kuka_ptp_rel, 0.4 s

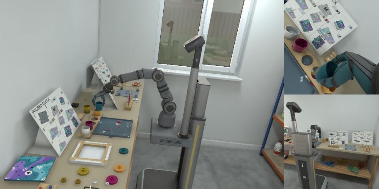R joints -9 18 0 90 1 36 -2, 576 93 953, -1 0 -100, 99 16 -1, 45, tips 13 9 105, 17 67 105, 3 67 105. Torso joints 447. Base. Camera 221 1629 1625, 3 -94 -34, -99 -6 9

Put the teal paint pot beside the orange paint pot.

PTP_REL {A1 0.28, A2 6.59, A3 0.19, A4 -1.18, A5 0.23, A6 -5.40, A7 -0.40}
GRIP(30.1)
